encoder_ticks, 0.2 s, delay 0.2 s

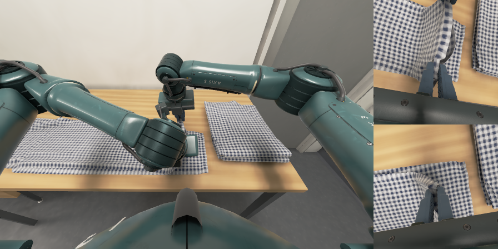R joints 94 7 -89 84 -101 93 76, 497 24 956, 25 -8 -97, 0 -100 9, 8. L joints 97 20 -94 136 -119 95 117, 352 22 955, 56 -7 -83, 0 -100 9, 9. Torso joints 348. Base. Head 0 43. Camera 112 0 1281, 73 0 -68, 0 -100 0
3119,2125,1035,3001,897,3111,2913,8,3153,2276,974,3593,693,3126,3381,9,348,0,0,2048,2049,2538

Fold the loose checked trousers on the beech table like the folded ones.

3120,2124,1035,3000,897,3112,2913,4,3153,2278,974,3594,692,3125,3381,5,348,0,40,2048,2049,2538
